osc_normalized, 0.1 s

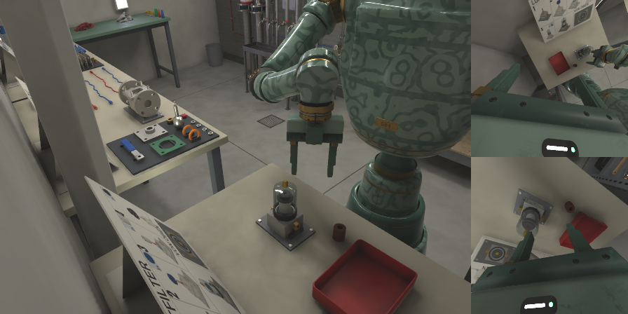R 445 -31 177, 14 9 -99, -55 84 0, 65. L 534 234 582, 32 -20 -93, -72 -69 -10, 110. Base. Camera 942 282 612, -55 -62 -56, -71 70 -8

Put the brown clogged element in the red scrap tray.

[-0.035, 0.033, -0.025, -0.035, -0.073, 0.323, -0.19, 0.000, 0.000, 0.000, 0.000, 0.000, 0.000, -1.00, 0.000, 0.000, 0.000]
